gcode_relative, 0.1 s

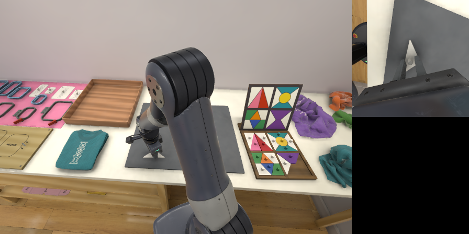R 421 122 28, 1 0 -100, 97 25 1, 25. Base. Camera 18 132 690, 66 -19 -73, -28 -96 0

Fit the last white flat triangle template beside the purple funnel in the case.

G91 G1 X-0.4 Y-0.1 Z-0.4 A0.0 B0.0 C0.0 S0.2
